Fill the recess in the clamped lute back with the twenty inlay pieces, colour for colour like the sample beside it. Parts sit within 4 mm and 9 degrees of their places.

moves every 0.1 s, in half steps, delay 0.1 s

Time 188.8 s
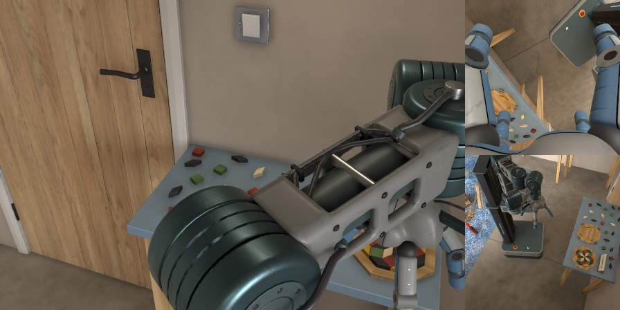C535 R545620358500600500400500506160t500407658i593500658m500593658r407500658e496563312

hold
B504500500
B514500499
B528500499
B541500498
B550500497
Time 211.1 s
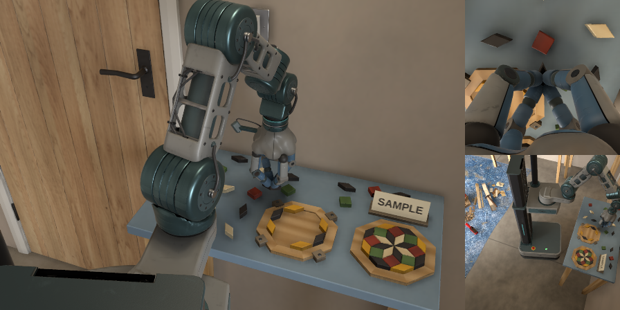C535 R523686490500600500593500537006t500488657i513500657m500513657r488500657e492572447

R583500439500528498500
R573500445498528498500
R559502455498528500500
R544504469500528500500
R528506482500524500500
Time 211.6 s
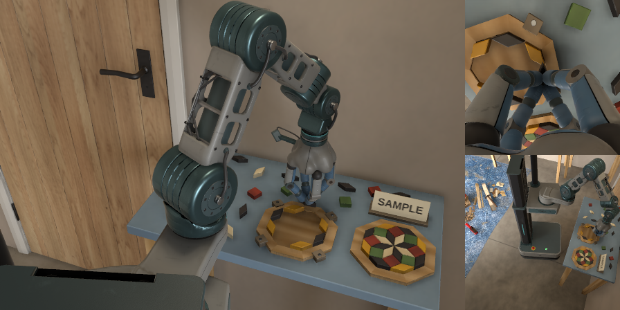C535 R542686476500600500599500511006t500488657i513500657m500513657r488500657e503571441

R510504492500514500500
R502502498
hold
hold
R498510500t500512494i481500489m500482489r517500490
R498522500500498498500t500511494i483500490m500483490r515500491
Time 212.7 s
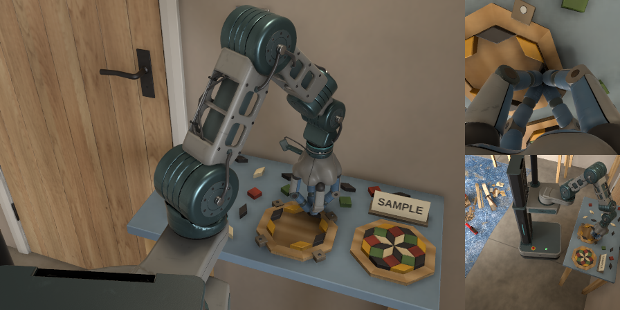C535 R544693474500600500600500503006t500488657i513500657m500513657r488500657e508574442

R502502504r511500494
Rt500505497i491500495m500491495r507500496
Rt500499499i498500498m500499498r500500499
Rt500495500i503500500m500504500r495500500
Rt500495501i504500501m500505501r494500501
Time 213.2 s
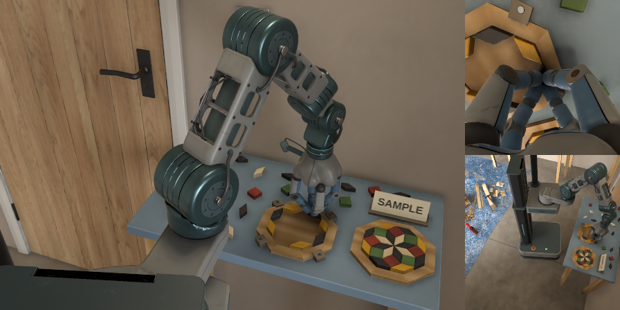C535 R545693475501600500600500503006t500487657i513500657m500513657r488500657e508575443

Ri505500501m500505501
Ri503500500m500502500
Ri501500500m500501500r499500500
hold
hold
R500486500
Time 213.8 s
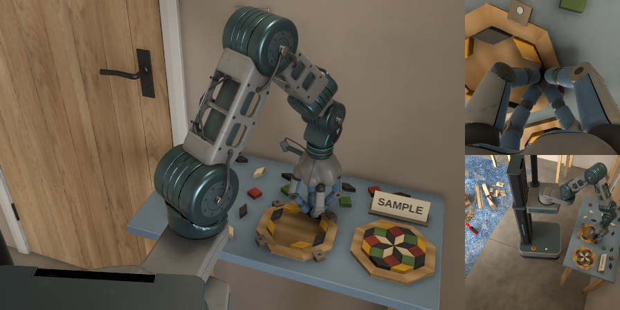C535 R545693475501600500600499503016t500483658i518500657m500517657r482500657e508575443

R504470502t500498500i502500500m500502500r498500500
R518464516500496502500
R536468536500492502500
R553482553500492500500
R563494563500492500500
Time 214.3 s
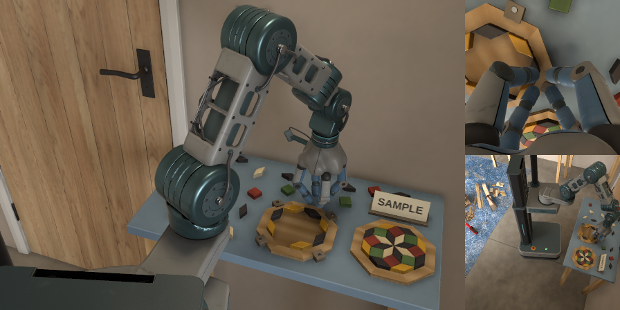C535 R549687479500600500600500506019t500481658i519500657m500519657r481500657e508574442

R567500567500492500500
R567502565500492500500
R561500561502490498500
R553500553502490498500
R538504538502492500500
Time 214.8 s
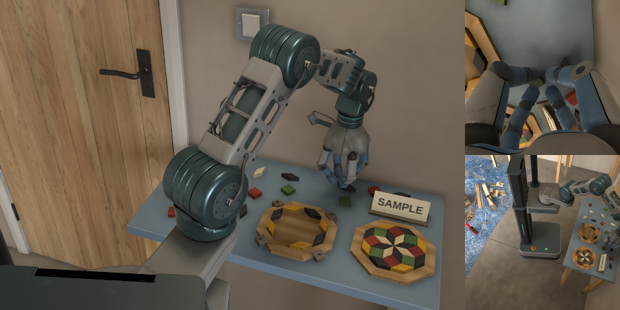C535 R566686496500600499599500514020t500481658i520500658m500519657r480500657e521586452

R522508524502492500500
R510504510
hold
hold
R500500500
